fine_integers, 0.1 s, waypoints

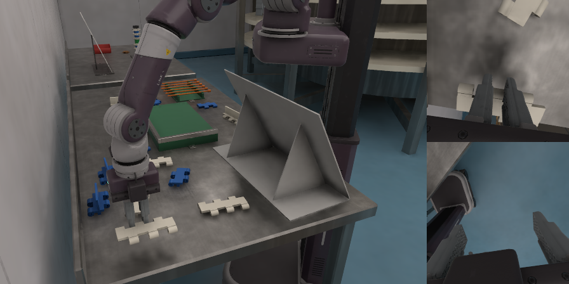R 185 -523 377, 0 0 -100, 0 -100 0, 94. L 320 608 56, 0 0 -100, -81 -59 0, 18. Base. Camera 41 1126 520, 19 -88 -44, -98 -22 0
18516,-52298,37671,31412,0,-29,9400,31964,60838,5551,-27971,14227,-47,1770,0,0,0

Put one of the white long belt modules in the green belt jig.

18541,-52351,37654,31425,0,-12,9400,32617,57102,10654,-28000,14393,-146,0,79,1,-15
